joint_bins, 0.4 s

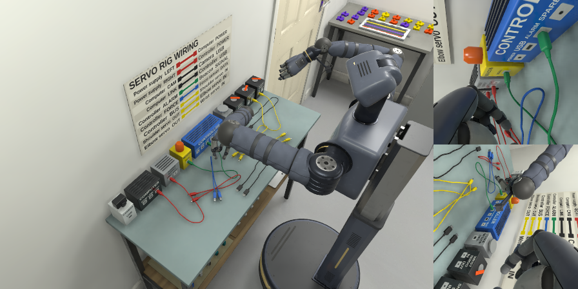R joints 106 86 -98 120 -70 46 105, 499 -299 272, 66 -3 -75, 2 100 -2, 9, tips 15 30 124, 15 64 126, 6 43 74, -10 40 66, -21 38 59. L joints 91 8 -118 82 69 -109 94, 521 157 81, -38 55 -75, -82 -57 0, 10, tips 15 -29 124, 15 -64 126, 7 -44 74, -10 -40 66, -21 -39 59. Torso joints 704. Base. Camera -55 911 1172, 42 -54 -73, -78 -62 0

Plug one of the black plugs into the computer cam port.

128 128 128 128 128 128 128 25 128 128 128 128 128 128 128 128 128 128 128 128 128 128 128 128 128 128 128 128 128 127 26 128 128 128 128 128 128 128 128 128 128 128 128 128 128 128 128 128 128 89
